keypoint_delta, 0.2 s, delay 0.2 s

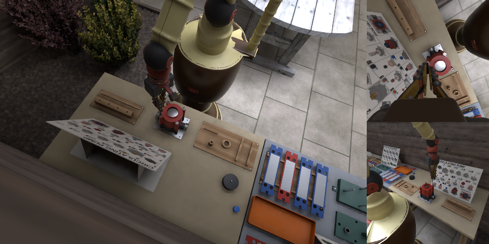R -31 734 411, 0 100 -1, 76 0 65, 4. Base. Camera 1756, 8 91 42, 100 -8 0

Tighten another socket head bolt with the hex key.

R504501501498499518500499483 B500500500
